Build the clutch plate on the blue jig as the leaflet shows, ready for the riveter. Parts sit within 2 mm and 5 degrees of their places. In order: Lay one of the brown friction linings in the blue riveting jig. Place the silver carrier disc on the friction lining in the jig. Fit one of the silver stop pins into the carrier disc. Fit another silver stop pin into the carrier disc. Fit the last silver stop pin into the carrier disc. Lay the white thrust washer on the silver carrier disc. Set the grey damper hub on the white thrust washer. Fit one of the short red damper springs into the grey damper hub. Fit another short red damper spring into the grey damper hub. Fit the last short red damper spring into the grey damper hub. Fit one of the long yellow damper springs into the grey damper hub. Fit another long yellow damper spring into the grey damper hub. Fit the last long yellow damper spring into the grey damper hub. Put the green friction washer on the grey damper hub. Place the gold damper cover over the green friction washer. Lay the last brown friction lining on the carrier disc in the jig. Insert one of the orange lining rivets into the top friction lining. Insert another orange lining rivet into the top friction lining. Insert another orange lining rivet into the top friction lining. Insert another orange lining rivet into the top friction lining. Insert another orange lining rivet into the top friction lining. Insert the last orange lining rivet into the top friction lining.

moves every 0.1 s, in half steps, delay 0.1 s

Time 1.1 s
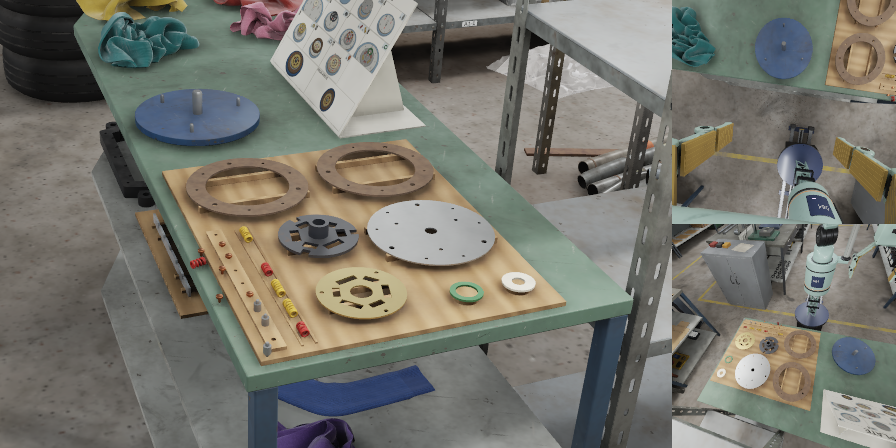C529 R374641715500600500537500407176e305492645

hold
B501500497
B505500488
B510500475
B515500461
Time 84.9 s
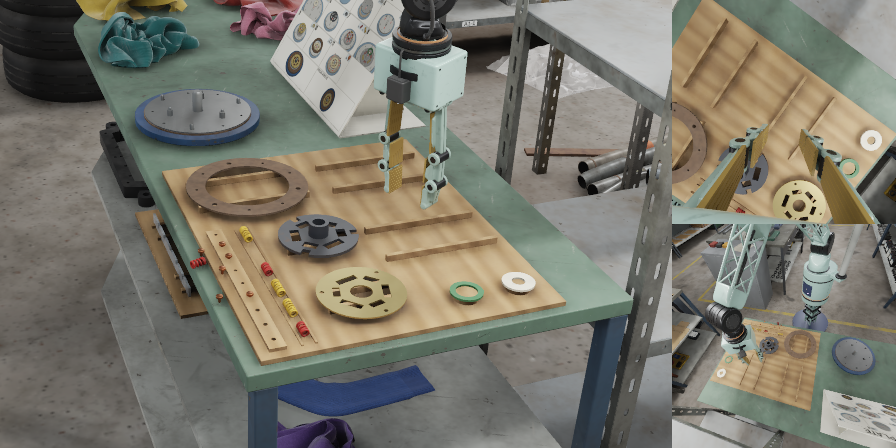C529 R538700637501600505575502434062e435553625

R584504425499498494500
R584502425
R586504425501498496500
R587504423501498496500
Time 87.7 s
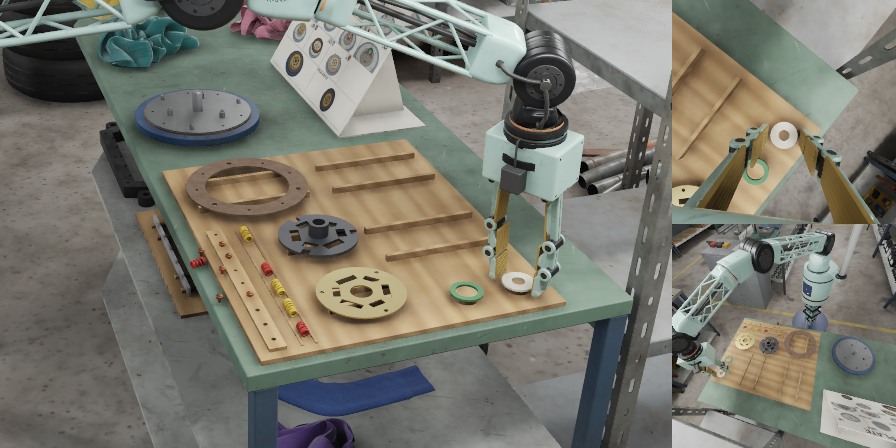C529 R577716603504600506578500438062e459606604

R500500500500500500460
R500500500500500500460
R500500500500500500490
R500500500500500500490
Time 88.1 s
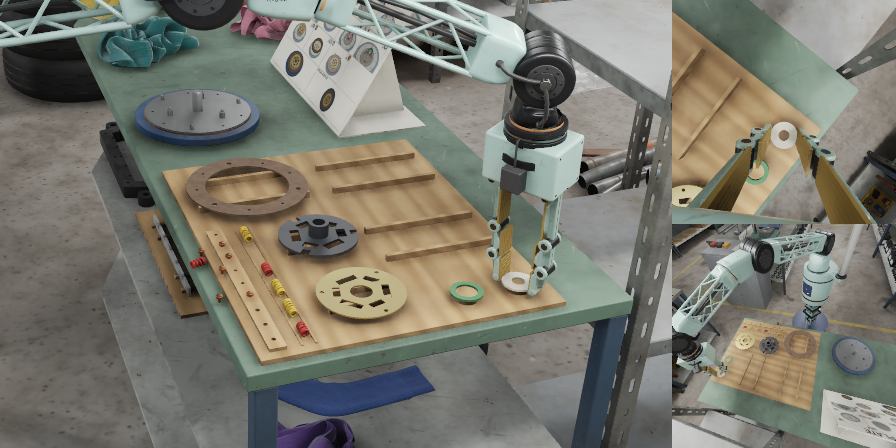C529 R577716603504600506578500438049e459606604

R500500500500500500490
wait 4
R500484500
R498468502
R490446510
R480438520
R464444538
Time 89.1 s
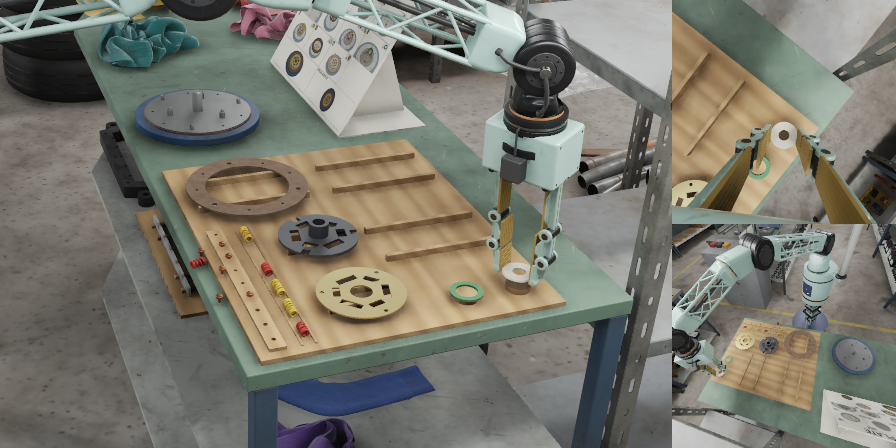C529 R576709604505600506578500438049e456597605

R449458553
R433480570
R423488579
R418492584
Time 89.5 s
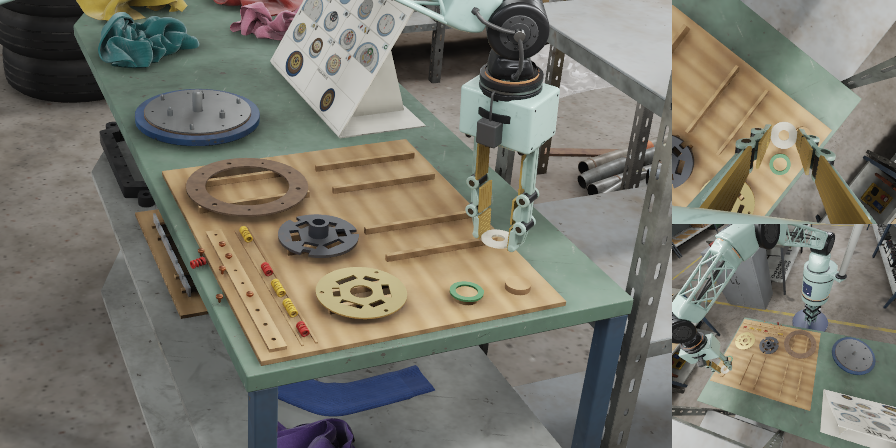C529 R567702614506600506578499437049e450580610

R418492584
R418492584
R420496584
R420496584
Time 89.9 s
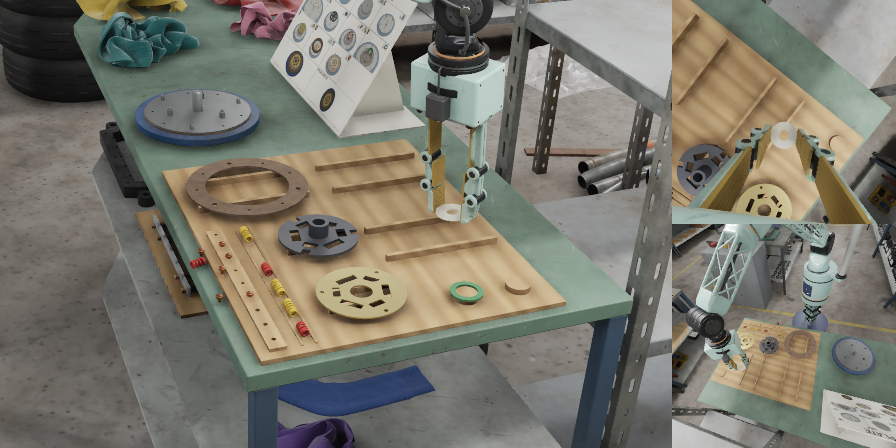C529 R550701631506600505578498437049e441561620

R420494584
R420494584
R418494584
R420496584
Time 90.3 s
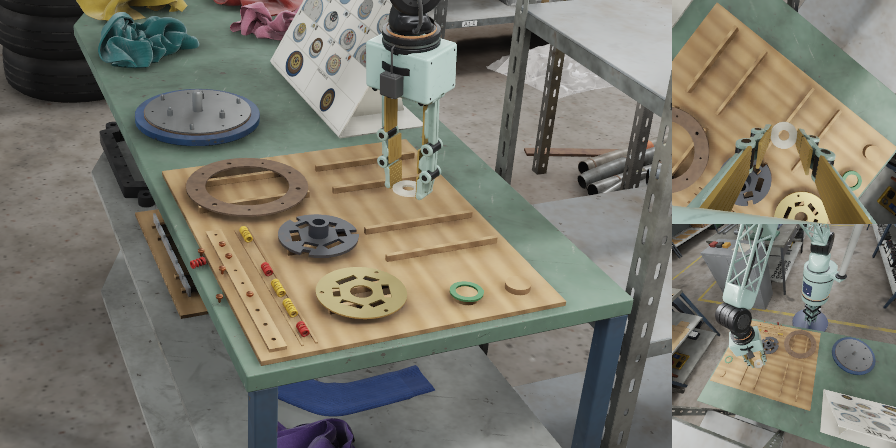C529 R534700649506600505578498437049e432549631

R420494584
R420494584
R418494584
R420496584
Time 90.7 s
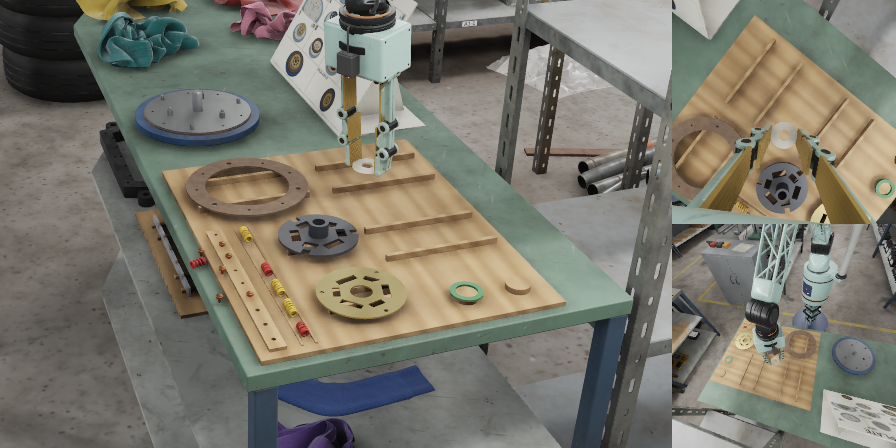C529 R517699666506600505578499437049e423540641

R420496584
R420496584
R420494584
R420496584
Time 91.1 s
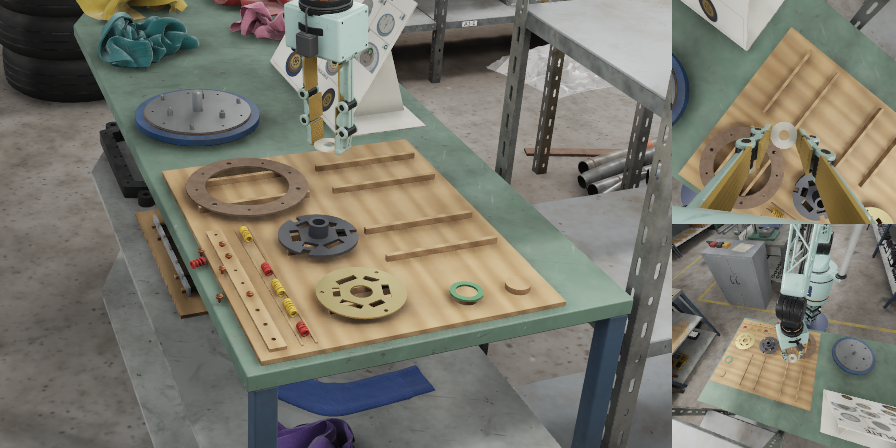C529 R500698684506600505578499437049e414534651

R420494584
R420496584
R420496584
R420496584
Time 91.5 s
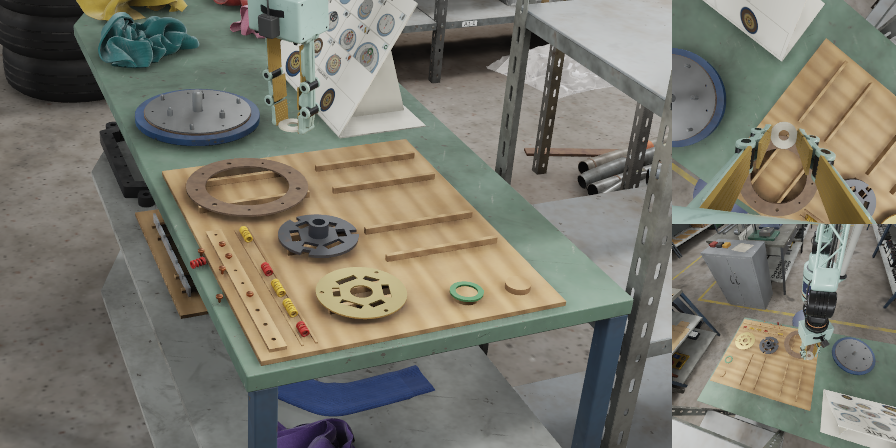C529 R484697701506600505578499438049e404529661

R420496584
R420496584
R420494584
R420494584
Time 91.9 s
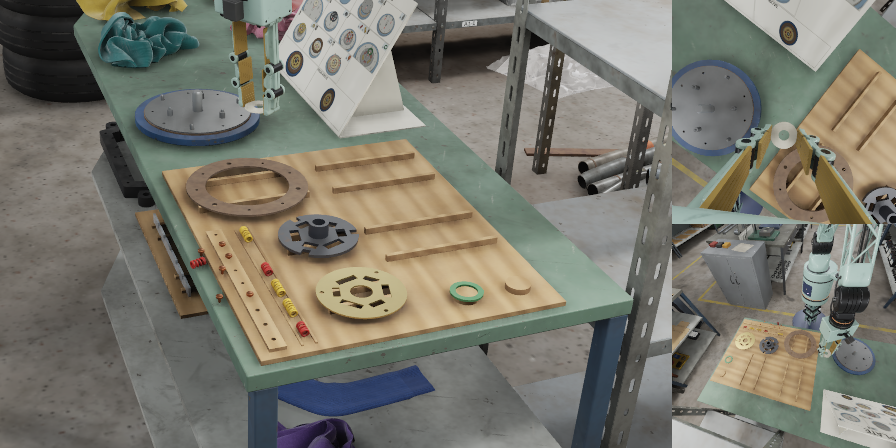C529 R467697718505600505578499437049e395525671

R420494584
R420496584
R421496582
R428498575
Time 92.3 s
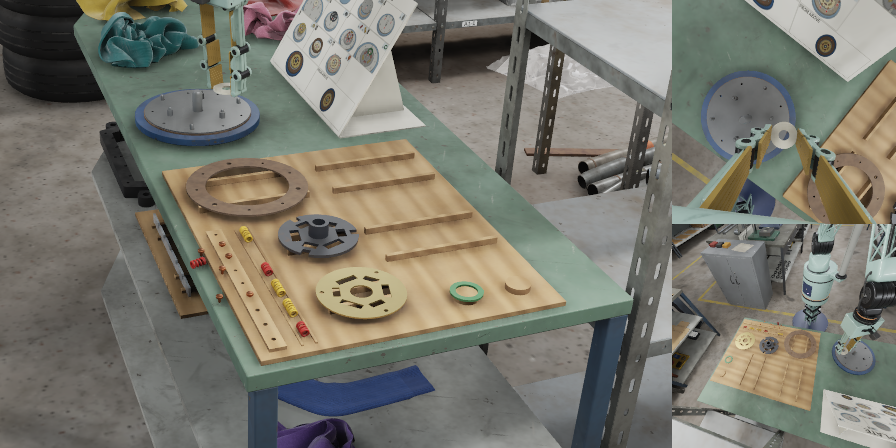C529 R451695736506600505578499437049e385523681

R439502563
R459518545
R474532528
R489540512
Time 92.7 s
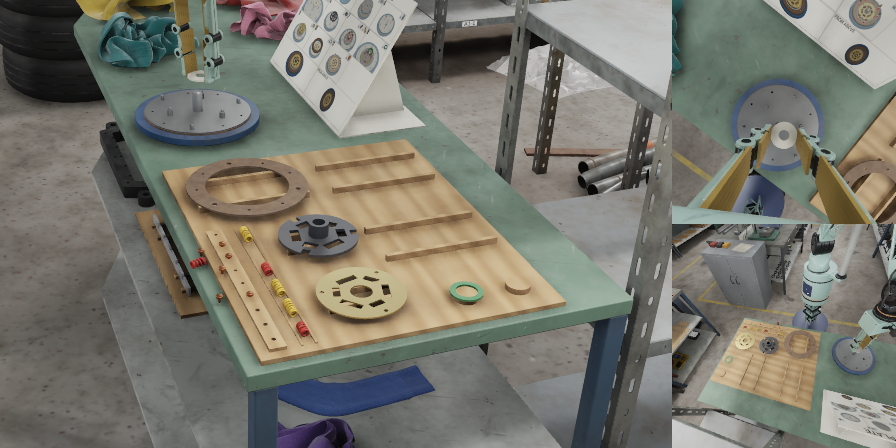C529 R438696749505600504578499438049e378524689

R497536504
R502520500
hold
R500500500
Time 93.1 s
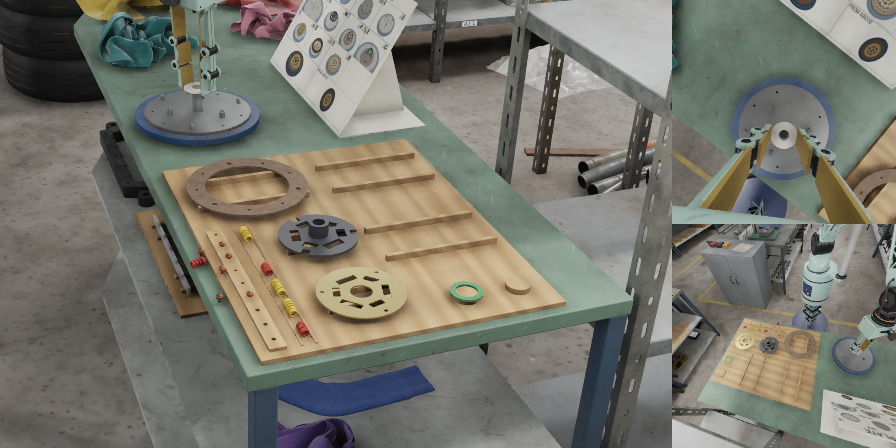C529 R436703751504600505578500438049e380527693

hold
R500502500
hold
hold
R500514500
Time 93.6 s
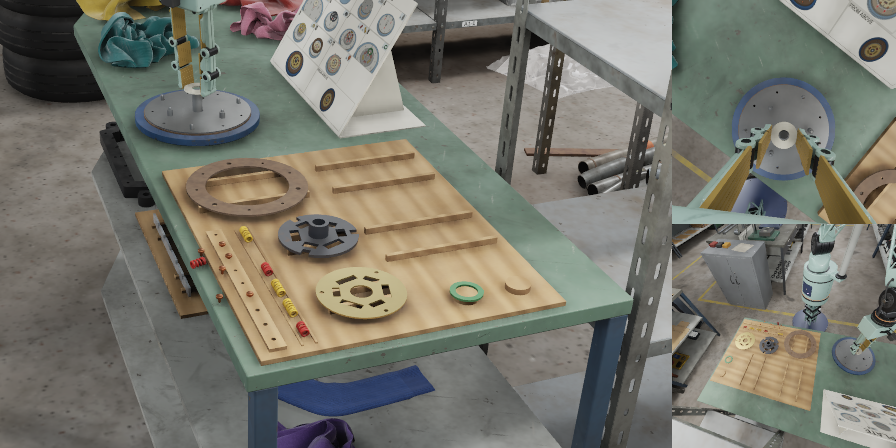C529 R436703751504600506578500438049e380527693

R500530500
R500544500
R500546500
R500534498
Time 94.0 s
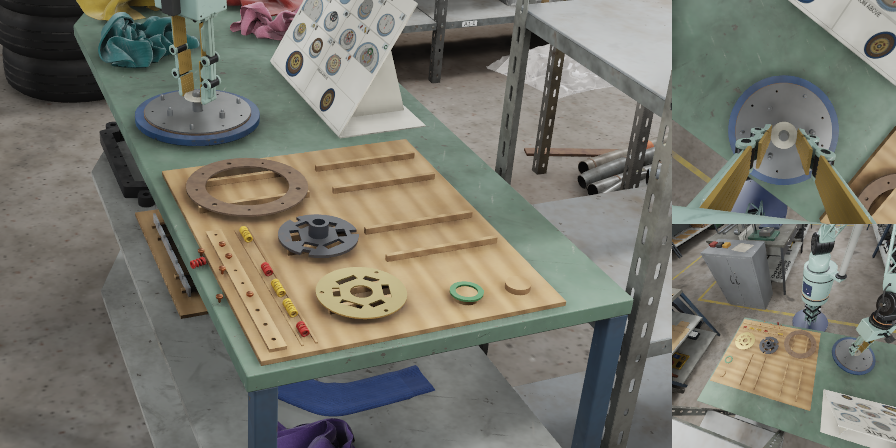C529 R436709751504600505578500438049e382531695

R500522500
R500506500
R500502500
hold
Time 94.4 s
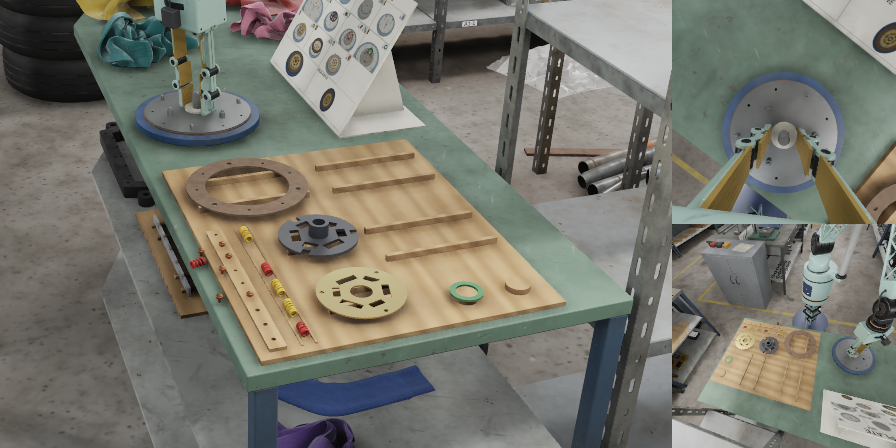C529 R436714751504600506578500438048e384533697

hold
R500500500500500500513
hold
hold
hold
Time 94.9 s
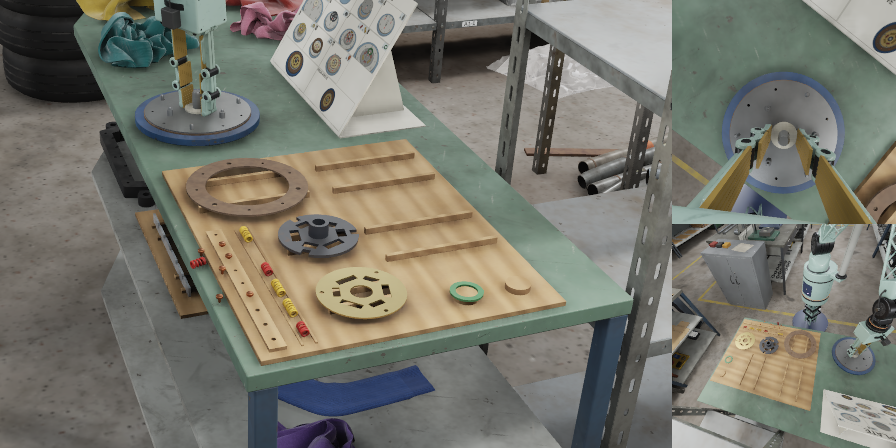C529 R436714750504600506578500438052e384533697

hold
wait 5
R500486500
R500470498
R504446491
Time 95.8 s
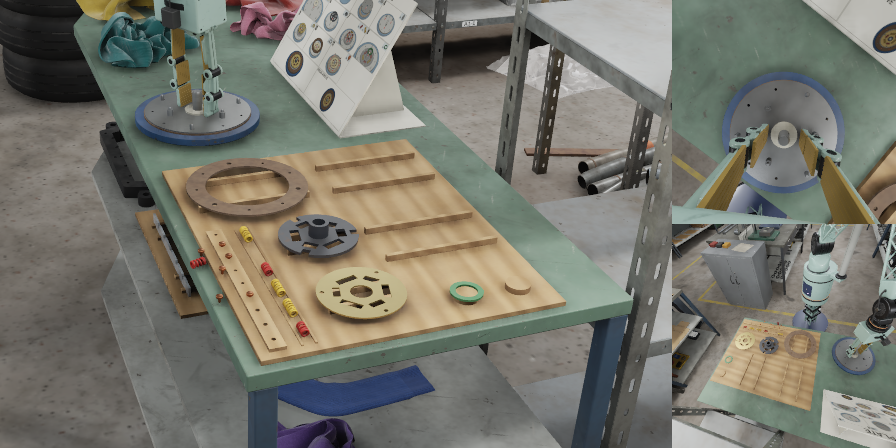C529 R436713750504600506578500438062e384533696

R510436480
R520438463
R529452447
R539472428498500502500
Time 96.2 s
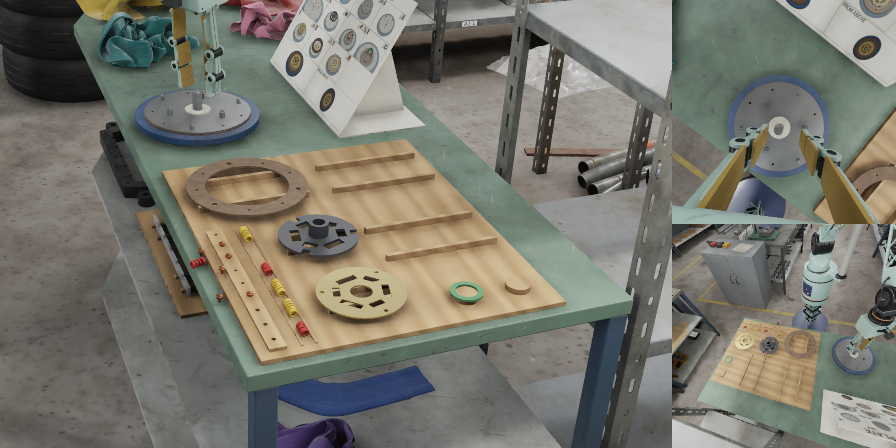C529 R438701746505600506578500438062e381525689

R548486414
R551496406498500502500
R552500402498500502500
R552502400496500501500
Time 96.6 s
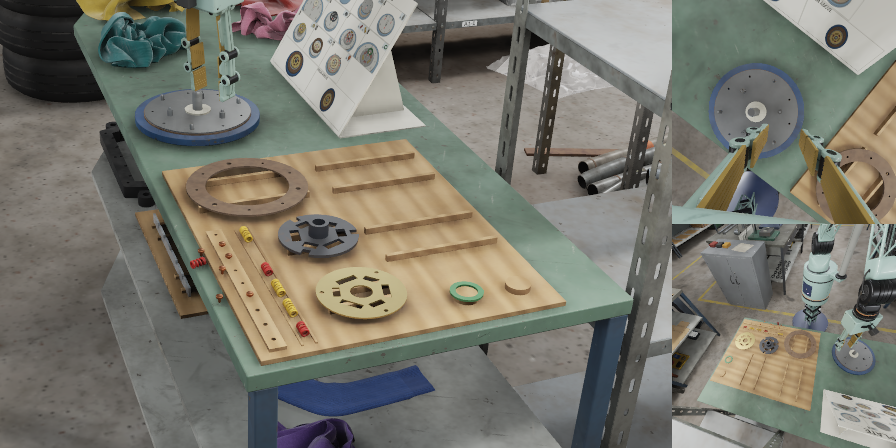C529 R449697727504600506578501438062e387521675

R552500400
R552500402496502501500
R552500402
R554502403
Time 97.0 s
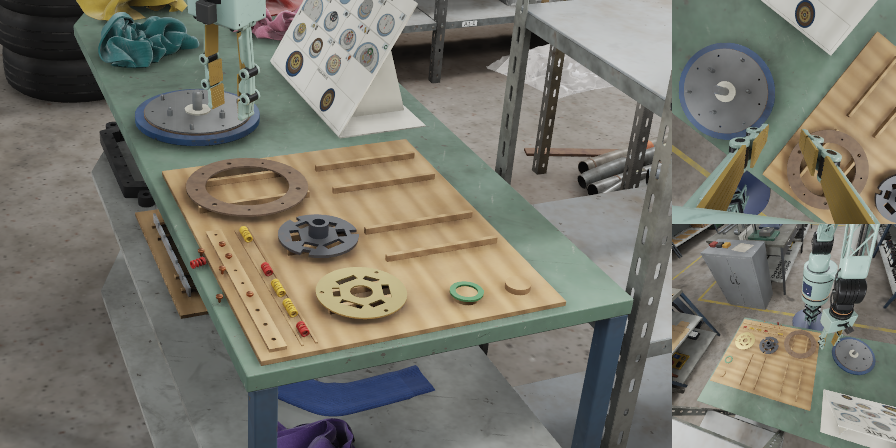C529 R458697709502600505578501438062e392521666

R552500400496500499500
R552500400494500499500
R554502401
R554502403496500501500
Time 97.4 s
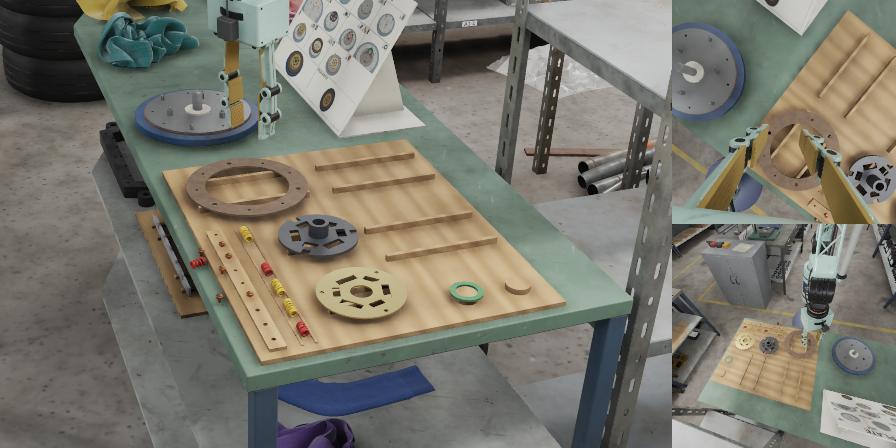C529 R470697686502600504578501438062e400522652

R552500400496500501500
R552500402
R552500402
R552500402494500499500
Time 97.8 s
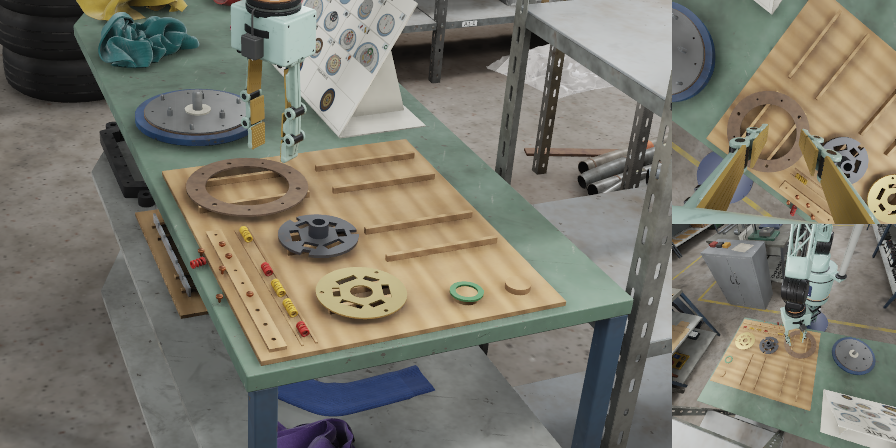C529 R480697668500600503578502438062e405523643

R554500403
R552500402
R552502402496502499500
R546502413
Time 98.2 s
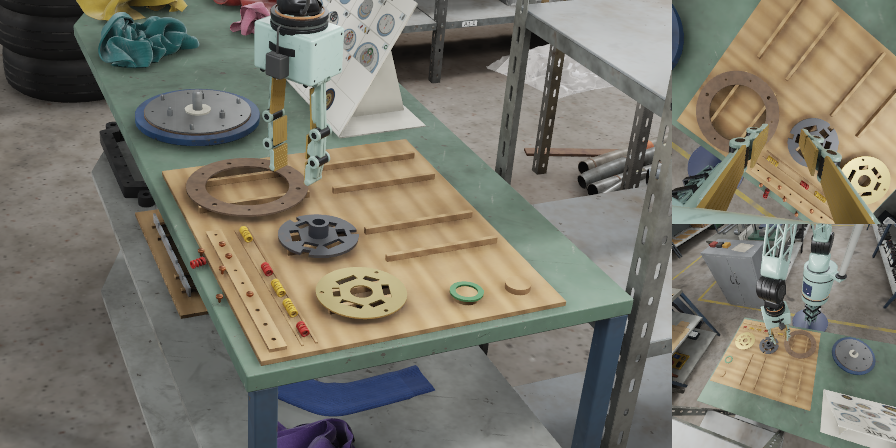C529 R490697648500600502578501438062e411526632

R541508429
R526522452
R516534473
R506540489
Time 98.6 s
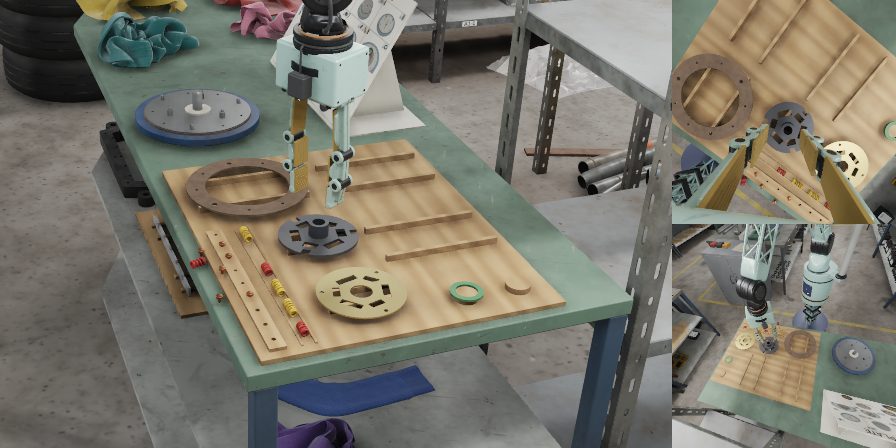C529 R498699633499600502578502437062e417530623

R501534496
R500520500
hold
R500500500498500500500
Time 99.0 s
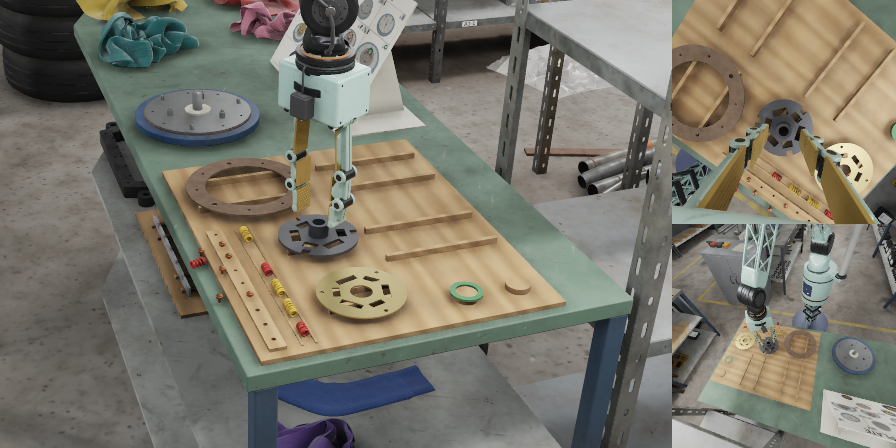C529 R499706631500600501578501437062e420534623

hold
hold
hold
R500508502500500500483
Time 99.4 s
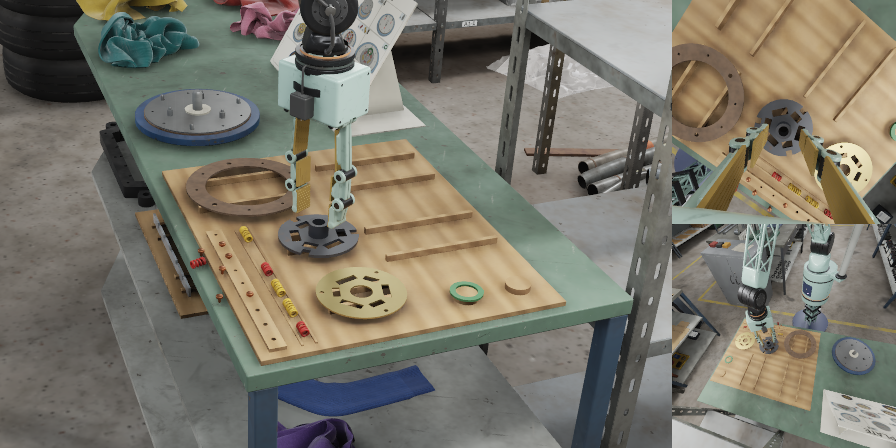C529 R499706631500600500578500437062e420534623

R500518502
R501528504500498500500
R501532504
R500526502
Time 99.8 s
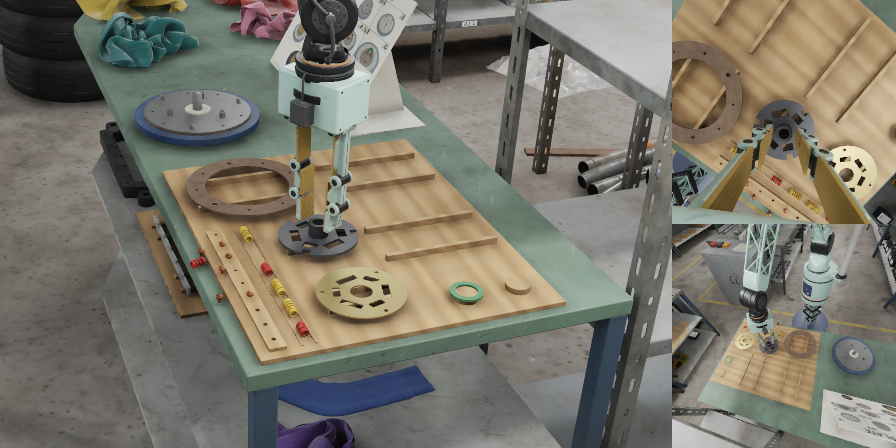C529 R499710632500600500578500438045e422536624

R500518500
hold
hold
hold
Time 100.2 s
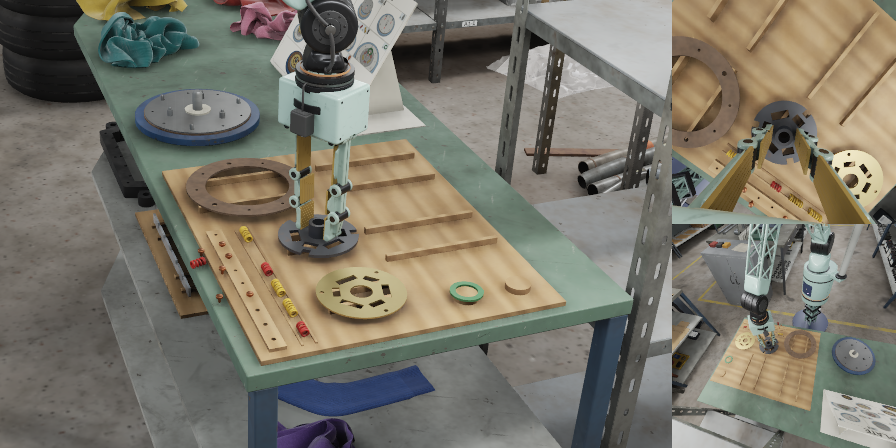C529 R499713632500600500578500438045e424538624

R500500500500500500460
R500500500500500500460
R500500500500500500460
hold
R500500500500500500467
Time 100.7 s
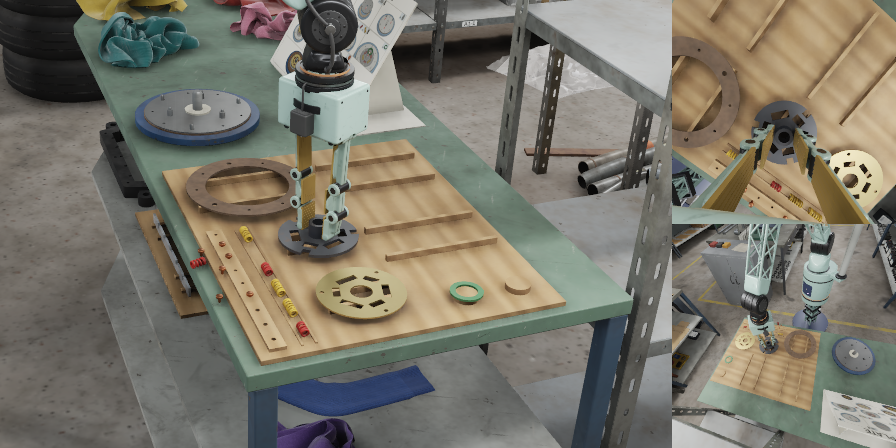C529 R499713632500600500578500438032e424538624

hold
hold
hold
R500486500
R500470502
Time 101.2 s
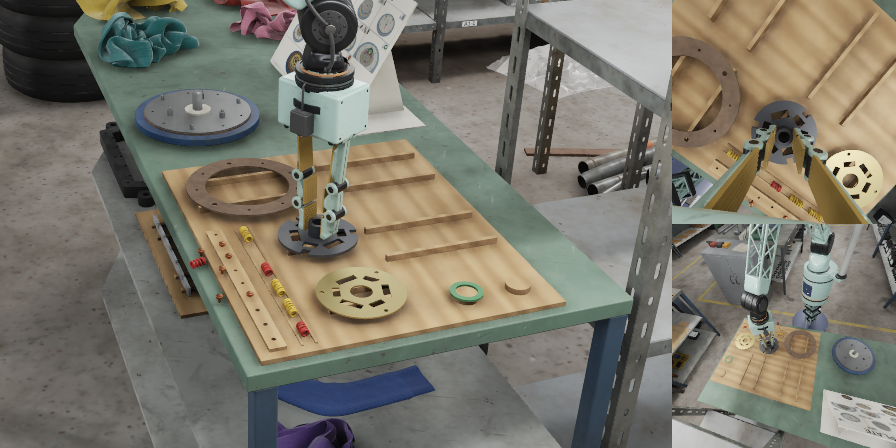C529 R499713632500600500578500438032e424538624

R493448513500502500500
R484438527500506500500
R471448551500510500500
R463466572500512500500
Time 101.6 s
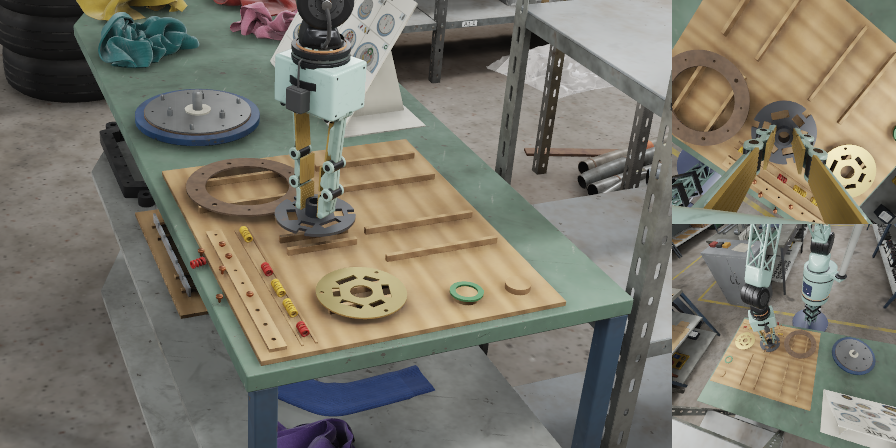C529 R497703636500600500576500435032e419533625

R453484591500514502500
R448488600500516502500
R443488603502518502500
R443488603502518502500
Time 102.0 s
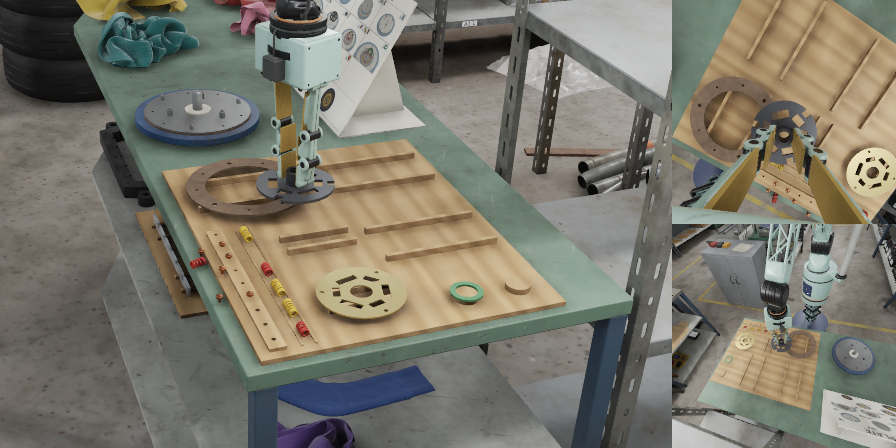C529 R487700654501600499569499427032e412527636

R445488603502518502500
R444488605502518502500
R445488603504518503500
R445488603504518501500
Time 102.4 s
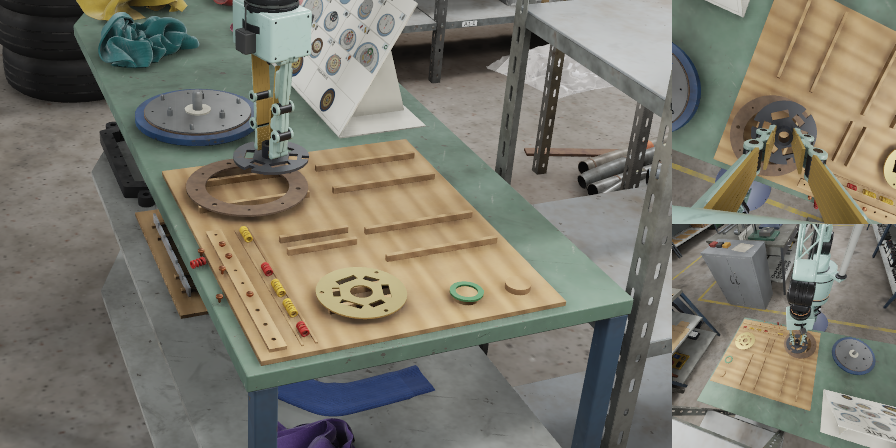C529 R476698676501600499558498419032e404524648

R444488605504518501500
R444488605502516502500
R445488603502516502500
R445488603504518503500
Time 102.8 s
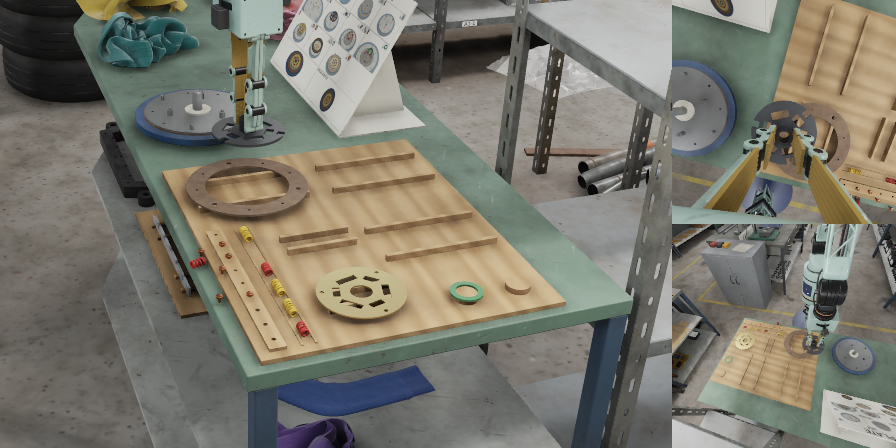C529 R463696700501600498546498411032e395522664

R444488605504518501500
R444488605504518501500
R444488605502518502500
R445488603502518502500
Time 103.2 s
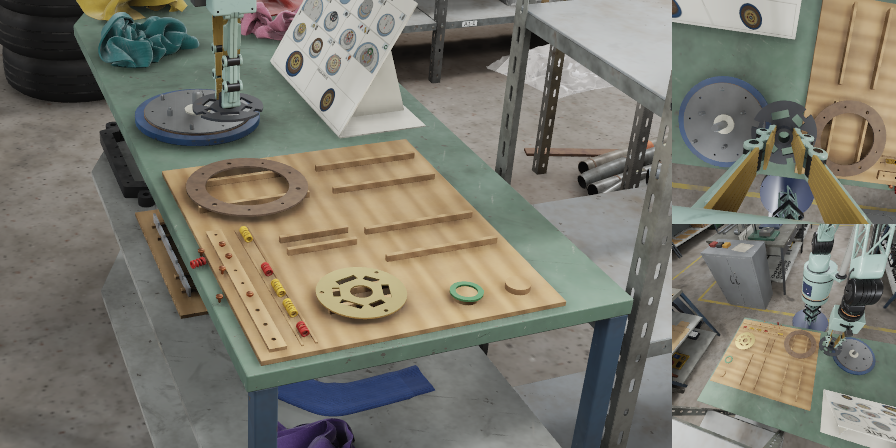C529 R452694721501600499533499406032e387522675

R445488603504518501500
R445490601504516501500
R451490592504514501500
R459496582504514501500
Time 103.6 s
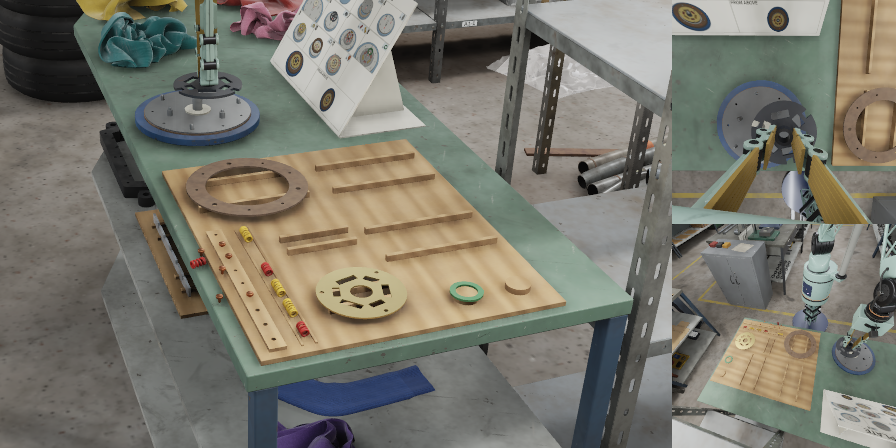C529 R442692740501600499523499403032e382523684

R471512555504510501500
R483528533504506501500
R493536513
R499532504
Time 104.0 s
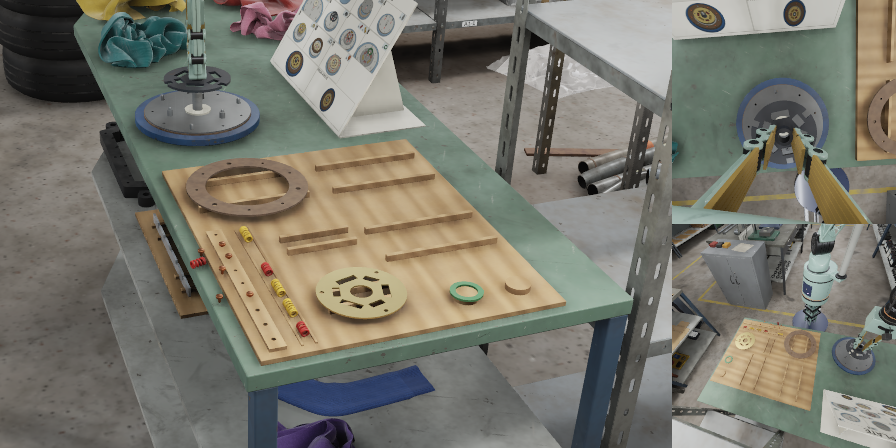C529 R436696751501600499517499401032e379526692

R500518500
hold
hold
hold
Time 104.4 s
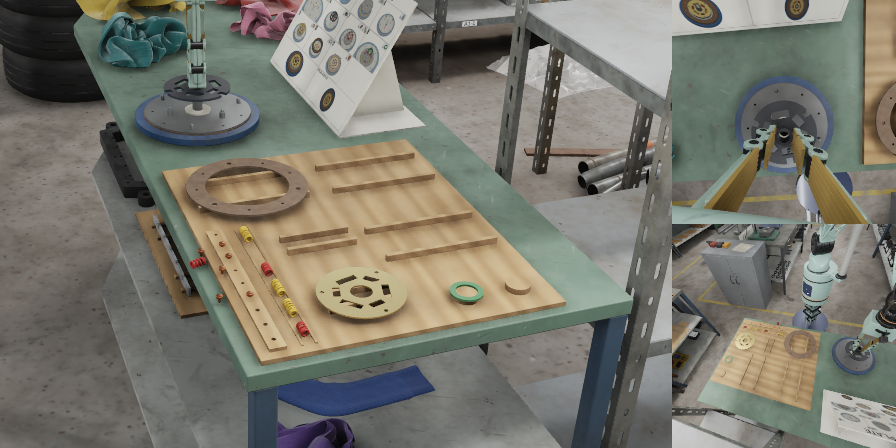C529 R436700751500600500517500401032e380528693

hold
hold
R502498500
hold
R500498500
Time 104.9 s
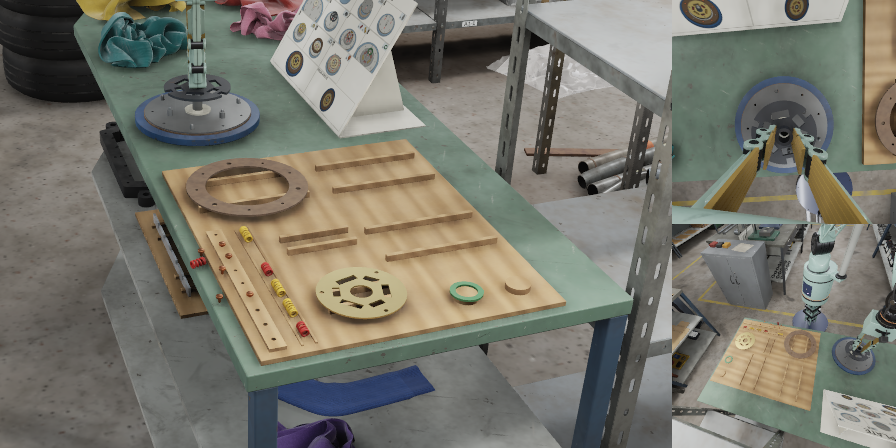C529 R437700751500600500517500401032e380528693

hold
hold
hold
R500508500
R500518500
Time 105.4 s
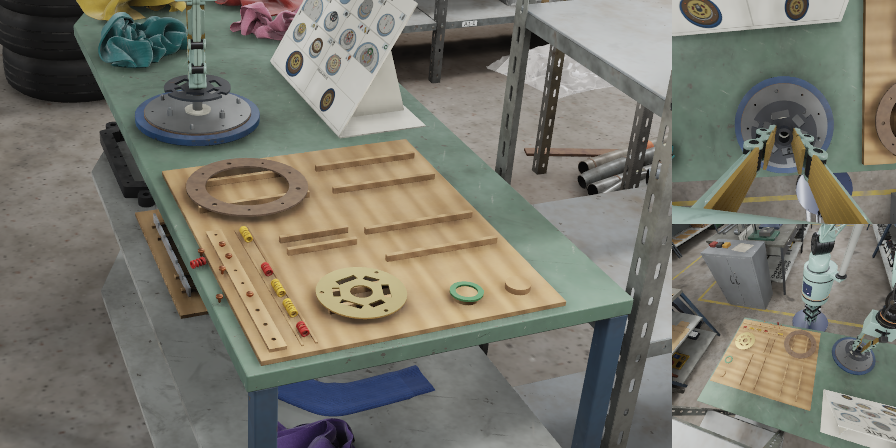C529 R436700751500600500517500401032e381528693

R500530500
R498532498
R500530498
R500524500
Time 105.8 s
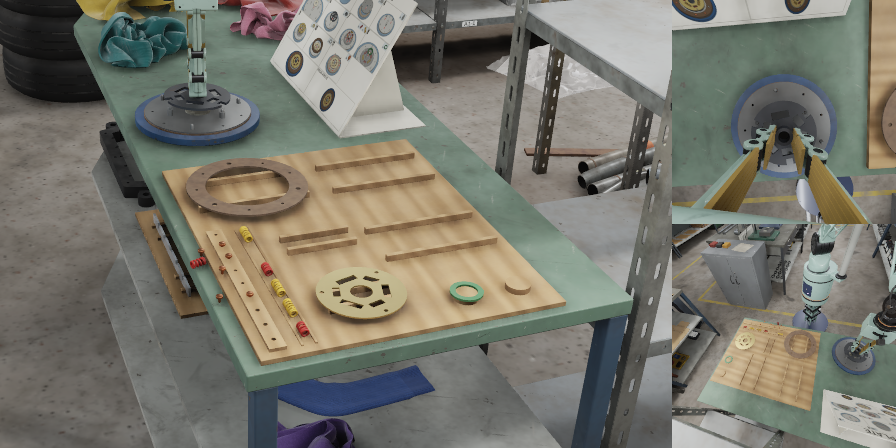C529 R436706751500600500517500401032e383531696

R500514500
R500510500
R500504500
hold
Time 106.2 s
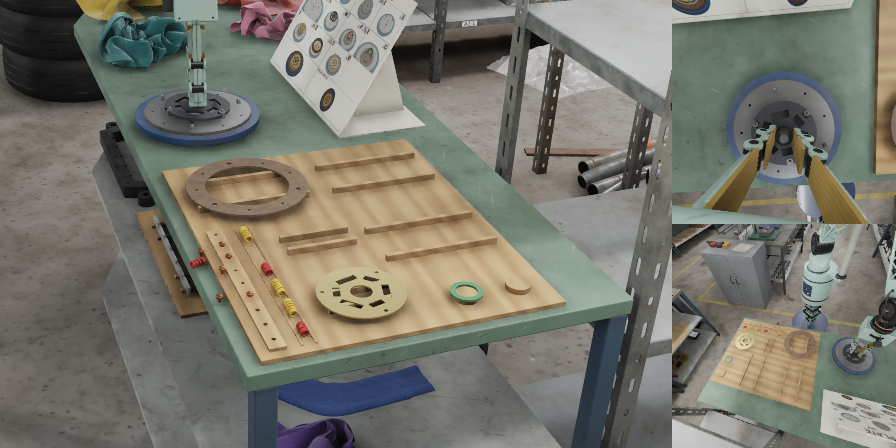C529 R436710751500600500517500401032e384534697

R500498500
hold
hold
R500500500500500500513
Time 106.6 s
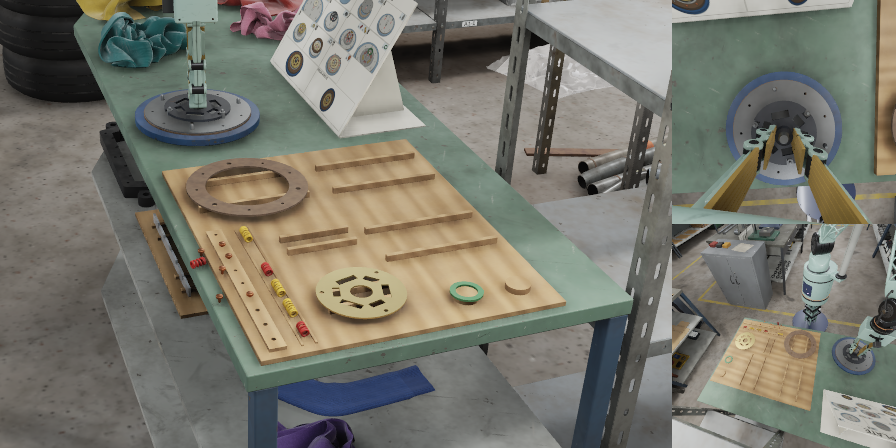C529 R436711751500600500517500401032e384534697

hold
hold
hold
hold
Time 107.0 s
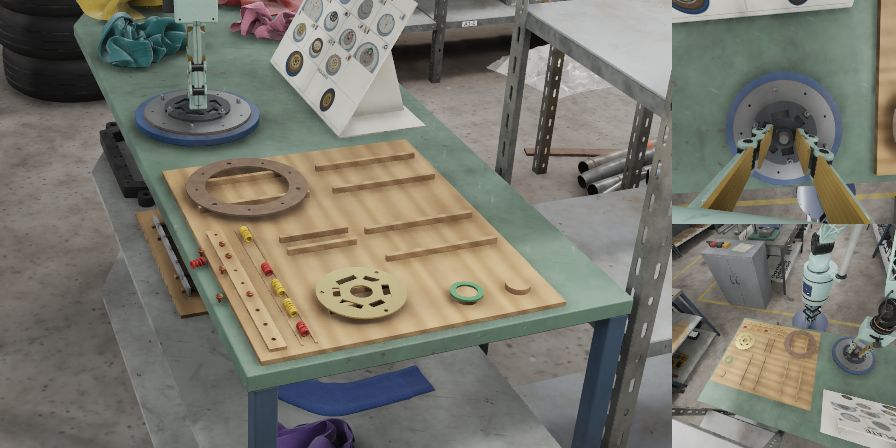C529 R436710751500600500517500401045e384534697

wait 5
R500486500
R500470498
R502450490
R506442481
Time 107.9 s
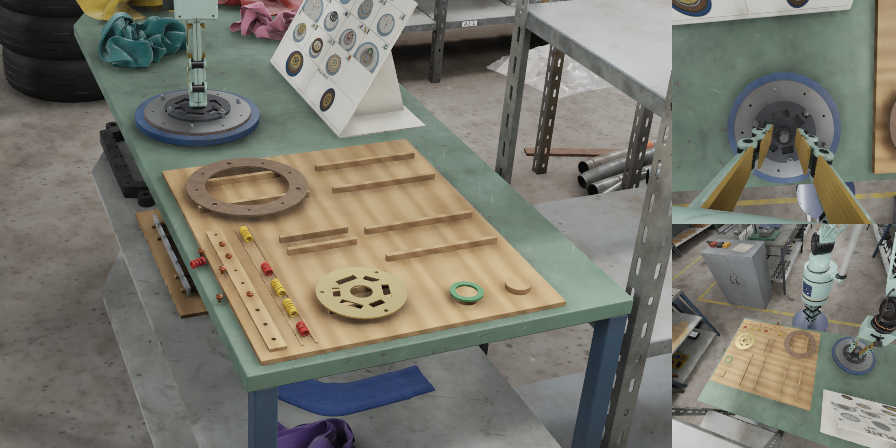C529 R436708751500600500517500401045e383532696

R512450460500498502500
R520466441
R527488418498496502500
R530498402498496500500
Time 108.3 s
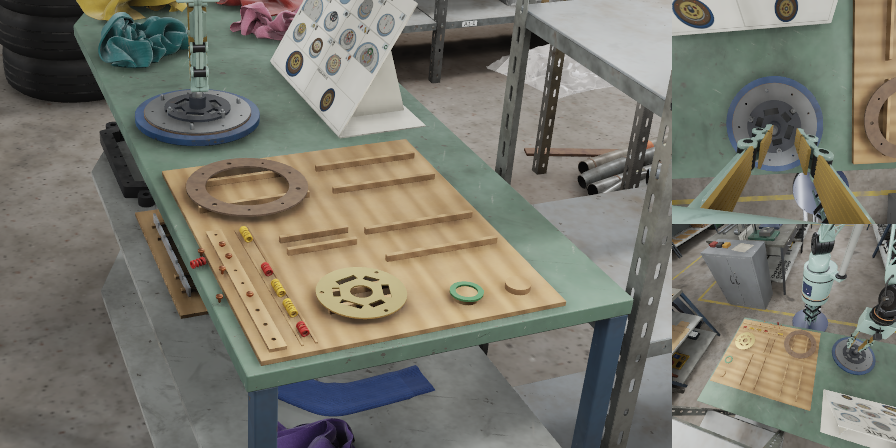C529 R439698743500600501518501402045e381525688

R532504392498496500500
R534504391498496500500
R534502391498496502500
R534502391498496500500
